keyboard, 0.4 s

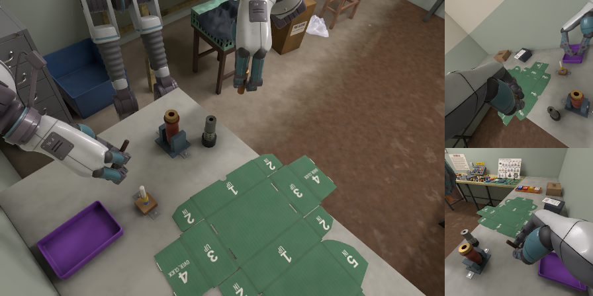R -161 532 318, 32 86 40, 74 4 -67, 5, tips 21 42 153, 30 66 155, 5 69 154. L 89 432 477, 1 100 -5, -12 5 99, 3, tips 21 -45 153, 30 -66 154, 5 -70 154. Base. Camera 1491, 9 83 55, 99 -11 0

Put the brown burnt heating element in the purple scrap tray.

R> a29 f21 s48 k12 e1 j11 x5 L> x3
